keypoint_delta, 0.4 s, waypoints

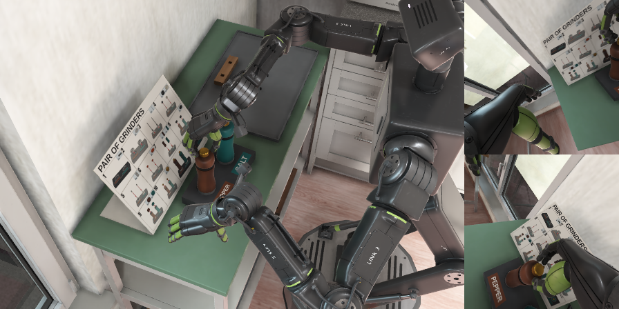R -78 1090 879, 0 100 3, -99 0 -14, 33, tips 14 23 124, 24 71 125, 7 71 125, -10 40 61, -21 39 55. L -77 1060 601, 0 100 0, 97 0 -23, 96, tips 15 12 123, 21 -106 124, 4 -106 125, -13 -107 122, -28 -104 102. Base. Camera 2085, 0 78 62, 100 0 0

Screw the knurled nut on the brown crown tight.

R500501501485499532512500463t501500500i500500500m500500500r500500504l500500503 L500500499 B500500500
